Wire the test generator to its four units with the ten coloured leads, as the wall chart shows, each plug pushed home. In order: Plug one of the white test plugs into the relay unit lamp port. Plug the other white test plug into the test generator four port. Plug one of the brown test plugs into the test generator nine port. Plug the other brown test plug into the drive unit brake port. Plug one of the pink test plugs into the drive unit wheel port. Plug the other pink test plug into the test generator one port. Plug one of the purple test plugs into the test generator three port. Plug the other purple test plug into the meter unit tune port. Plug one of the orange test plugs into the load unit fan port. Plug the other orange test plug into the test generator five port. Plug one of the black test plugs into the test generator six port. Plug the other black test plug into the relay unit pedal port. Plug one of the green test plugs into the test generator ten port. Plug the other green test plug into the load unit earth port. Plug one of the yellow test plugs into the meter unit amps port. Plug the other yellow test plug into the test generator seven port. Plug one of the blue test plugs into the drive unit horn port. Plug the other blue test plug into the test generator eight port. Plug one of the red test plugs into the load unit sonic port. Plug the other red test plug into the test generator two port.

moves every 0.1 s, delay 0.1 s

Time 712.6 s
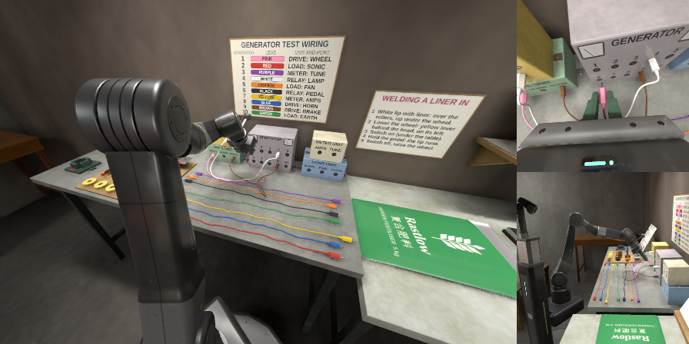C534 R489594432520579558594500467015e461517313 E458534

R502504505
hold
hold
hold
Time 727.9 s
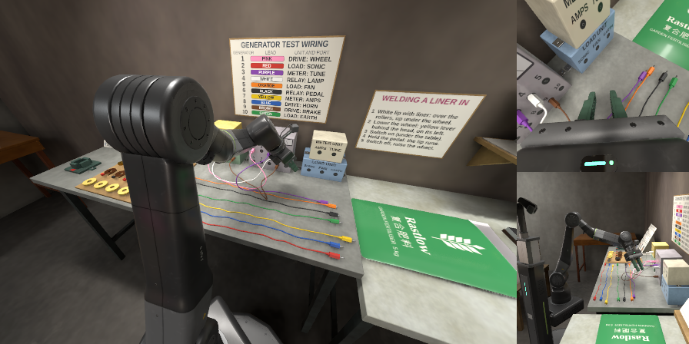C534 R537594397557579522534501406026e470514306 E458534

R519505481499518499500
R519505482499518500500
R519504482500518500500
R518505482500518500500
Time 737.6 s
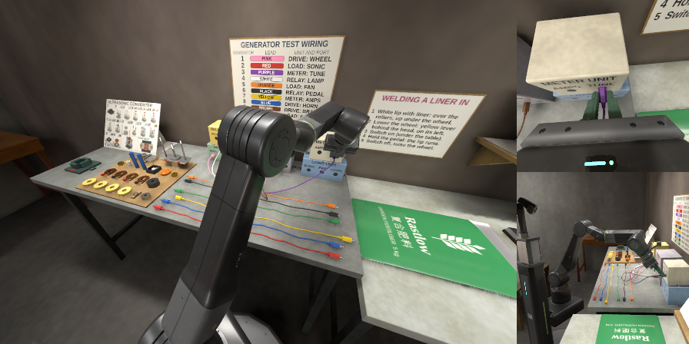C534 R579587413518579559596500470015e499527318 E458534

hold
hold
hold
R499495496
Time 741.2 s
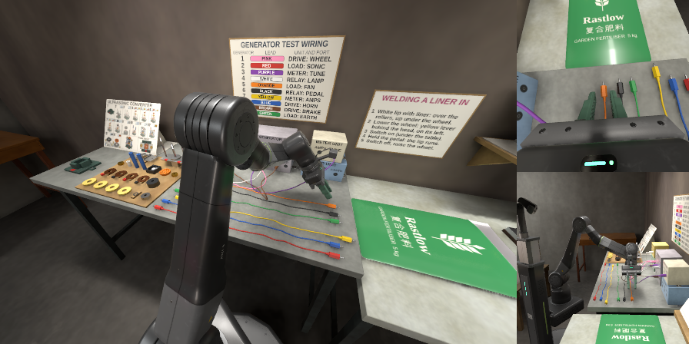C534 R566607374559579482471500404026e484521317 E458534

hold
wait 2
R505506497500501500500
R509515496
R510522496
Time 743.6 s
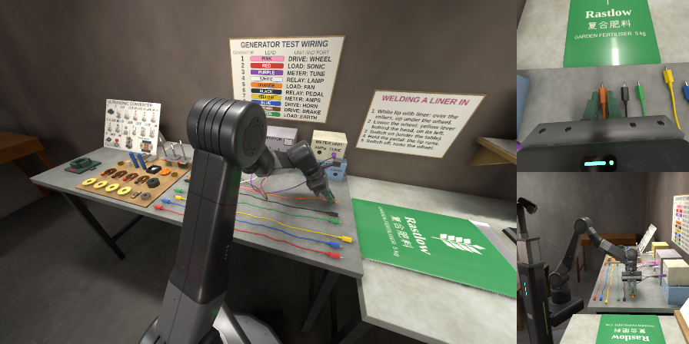C534 R571612374560579488480500402015e486522318 E458534

R499478512500483500500
R499477513500482500500
R499478513501481500500
R499479513501481500500
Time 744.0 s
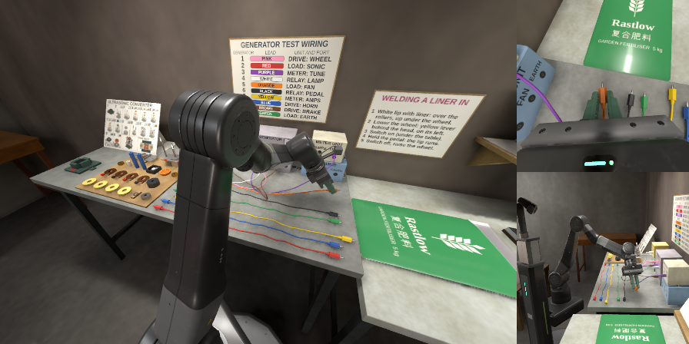C534 R570603380561579504507500400015e483519312 E458534

R498480513500481500500
R498481513500482500500
R498482513500482500500
R498483513500481500500
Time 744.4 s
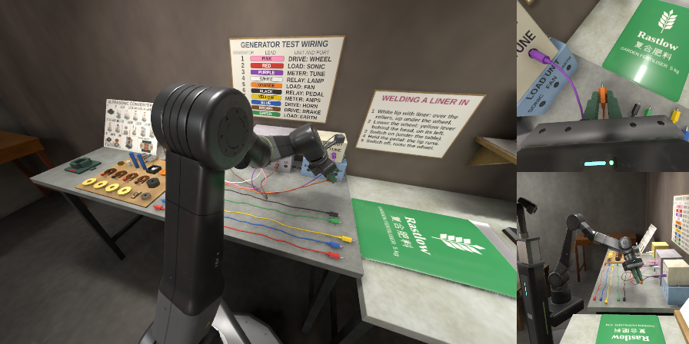C534 R570595386558579521535500406015e481517307 E458534

R498484513500481500500
R498484513500482500500
R498486513500482500500
R498487513500481500500
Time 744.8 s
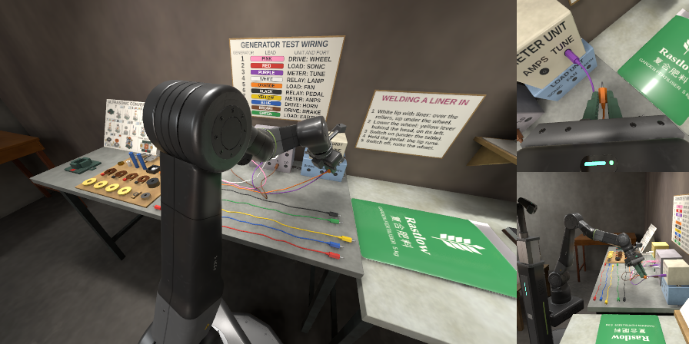C534 R569588393548579538562500422015e481516305 E458534

R498488512501481500500
R498489512500481500500
R498491513500481500500
R497495513500482500500
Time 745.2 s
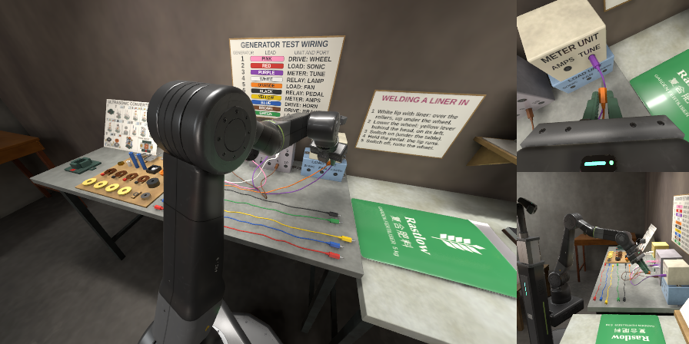C534 R569584398537579549580500440015e483516305 E458534

R498501512500483500500
R499515512500485500500
R501529512500487500500
R502536511500489500500
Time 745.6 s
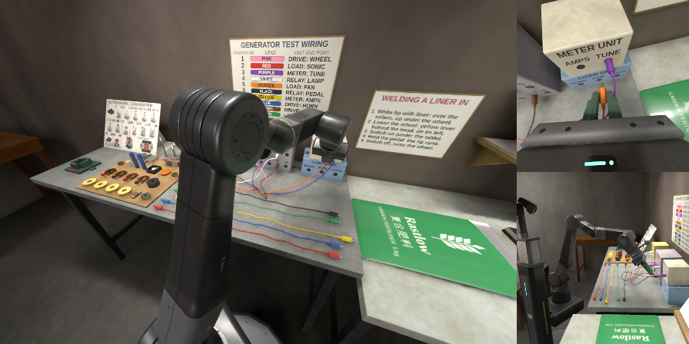C534 R569590404525579556592500460015e488519309 E458534

R501537509500492500500
R501536508500494500500
R501533507500495500500
R501527506
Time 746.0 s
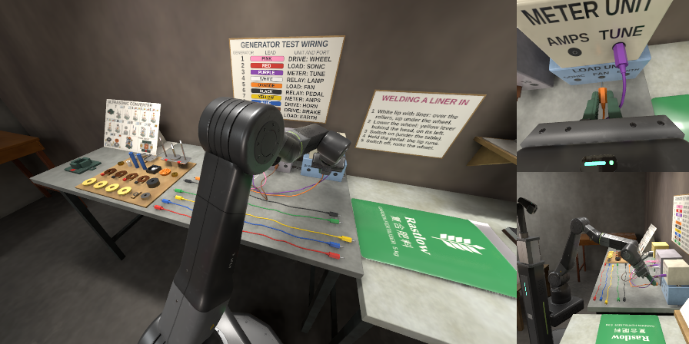C534 R569608408518579558595500470015e494524316 E458534

R501519504
R500509502
R499503500
hold
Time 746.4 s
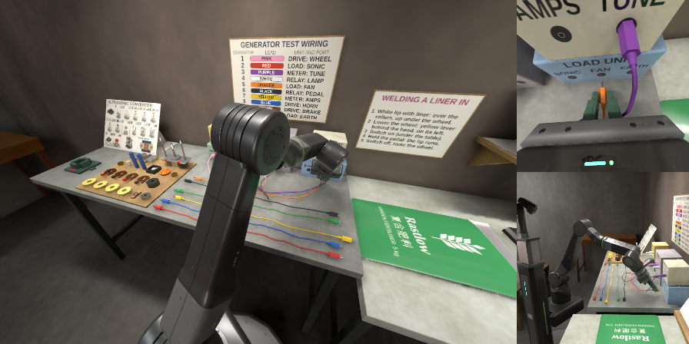C534 R570612409518579559595500470015e496525318 E458534

hold
hold
R501500504
R502500509
R502500509
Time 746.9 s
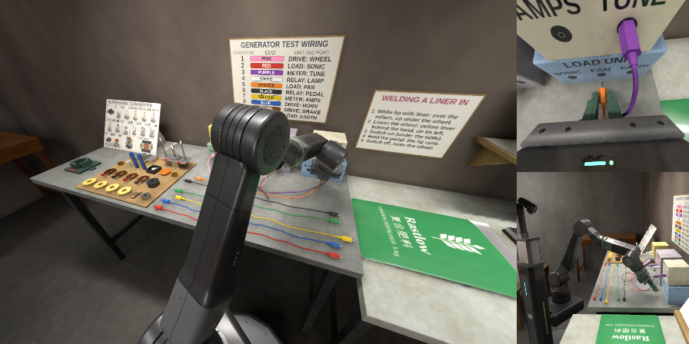C534 R570612410518579558595500470015e497526319 E458534

R502499507
R501499507
R501499509
R502499510
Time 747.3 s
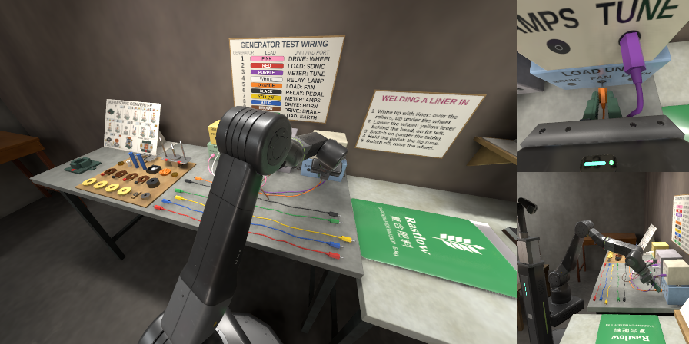C534 R571612414518579559595500470015e498528322 E458534

R503500510
R503500510
R503500511
hold
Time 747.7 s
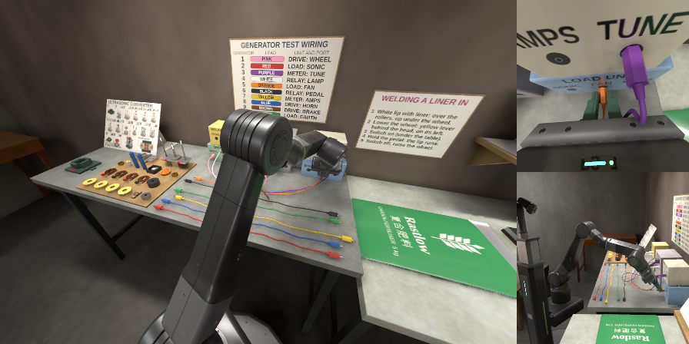C534 R572612417518579558595501470015e499530324 E458534

R501500506
R500500503
R499500499
R498500498
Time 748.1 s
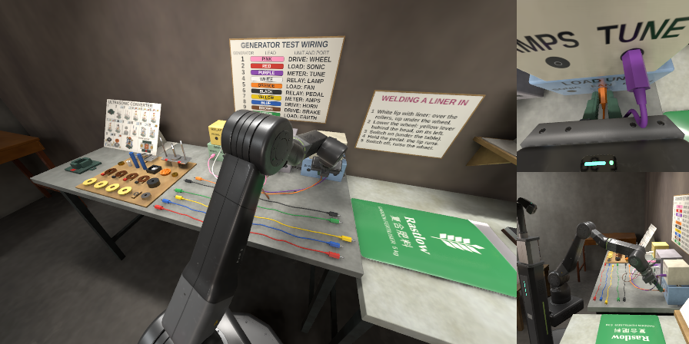C534 R572612416518579558595500470015e498529323 E458534

hold
hold
R498500499500499500511
hold
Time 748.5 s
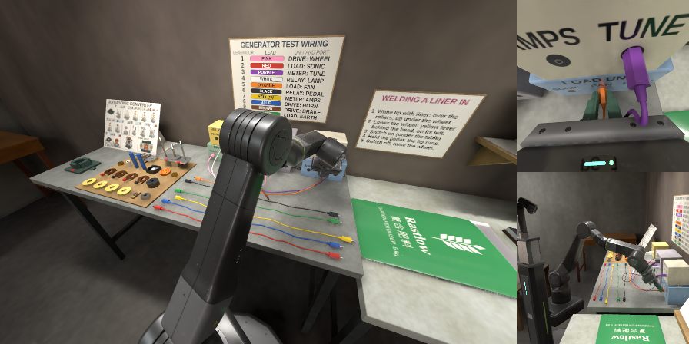C534 R572612416519578559595500470015e498529322 E458534

hold
hold
hold
hold
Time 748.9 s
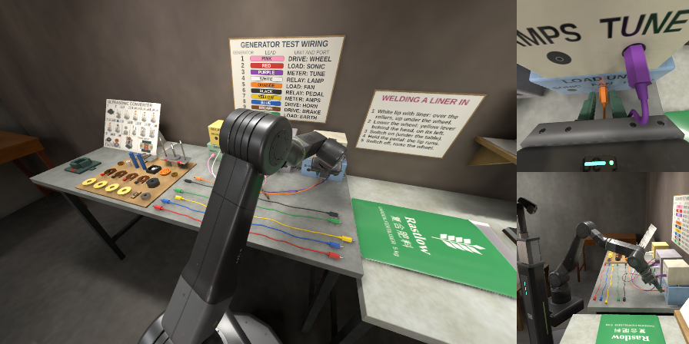C534 R572612416518579559596500471026e498529322 E458534

R499495497
R497487491
R496481487
R495479487
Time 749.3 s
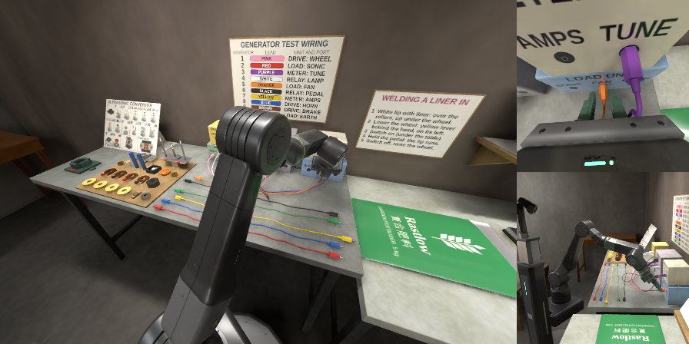C534 R571607413518579559596500471026e496526319 E458534

R495475486
R494466483
R493459481
R491457480
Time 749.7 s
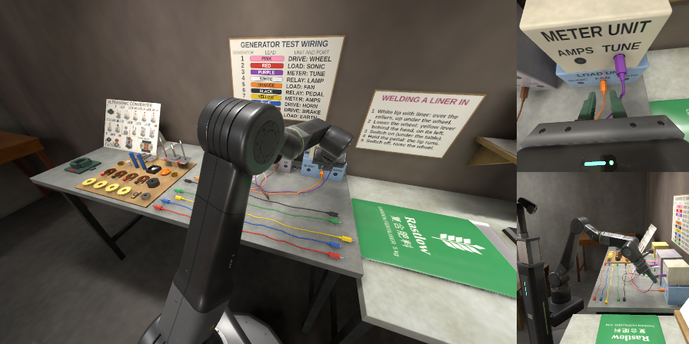C534 R568591405518579559596500471026e491521311 E458534

R485464484500497500500
R476477491500493500500
R465491498499489500500
R454501504499485500500
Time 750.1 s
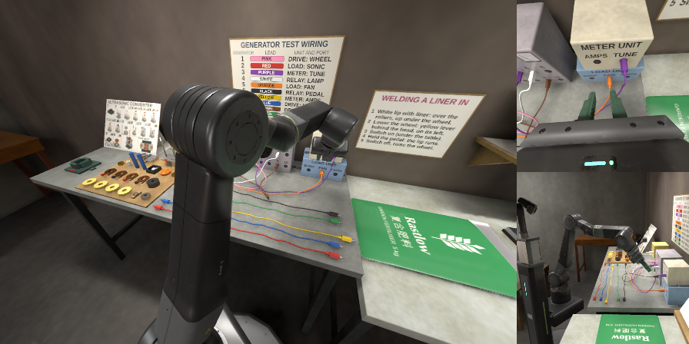C534 R559583401512579560598500480026e485516304 E458534

R448506506500483500500
R445507506500482500500
R445506506500482500500
R445506506500482501500
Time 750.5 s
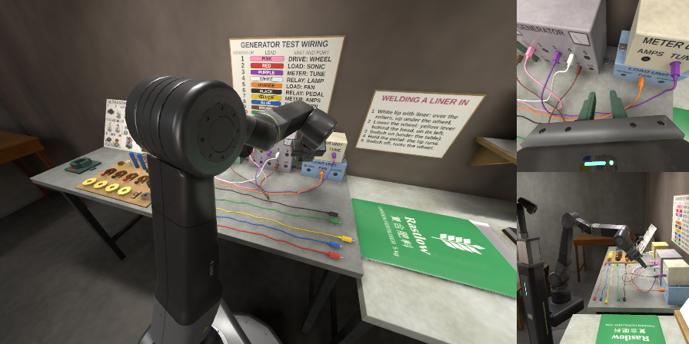C534 R535586404497579561600499506026e478514300 E458534

R445507506500482501500
R445507506500482500500
R445506506500482500500
R445506505500481501500
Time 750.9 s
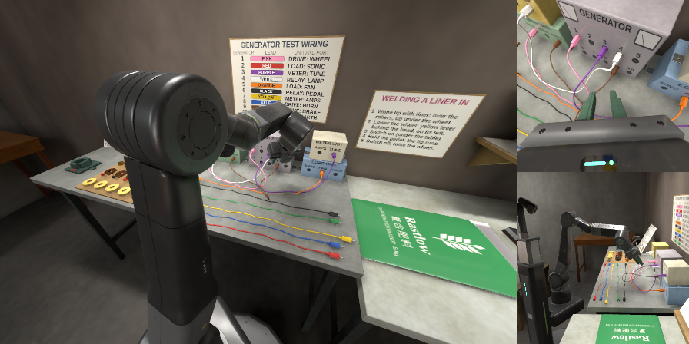C534 R508589407478579557593500536026e473513299 E458534

R446507505500481501500
R446507505500482500500
R446507505500482500500
R446506505500482501500
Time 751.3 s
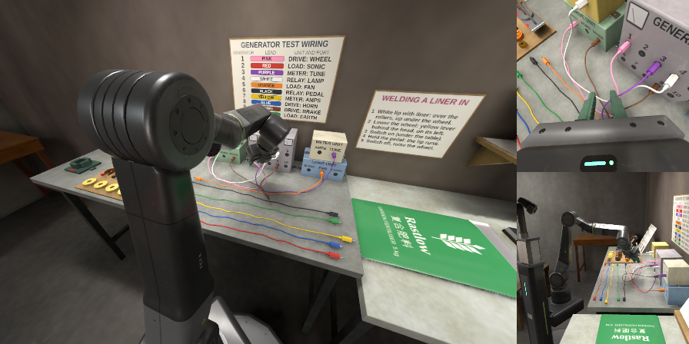C534 R488592409465579550582500558026e470513301 E458534

R446506506500482501500
R446506505500482500500
R447507505500482500500
R447507505500482500500
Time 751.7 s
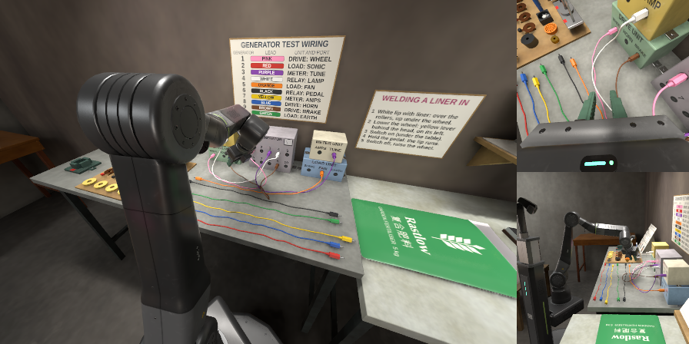C534 R464596411453579539563500578026e466514306 E458534

R447506505500482500500
R447506504500483501500
R451510504500484501500
R457515504500487500500
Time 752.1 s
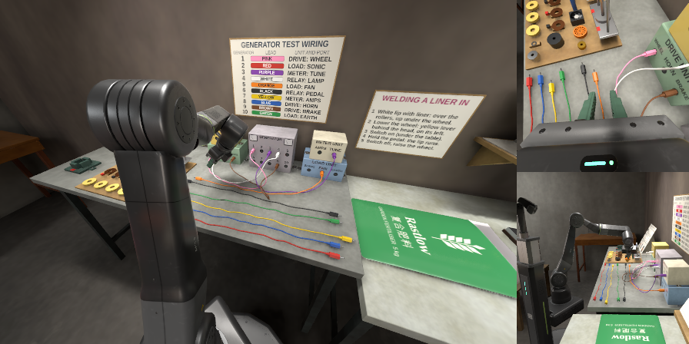C534 R442599414444579525541500591026e461517313 E458534

R467518504501491500500
R480518503501495501500
R491513501
hold
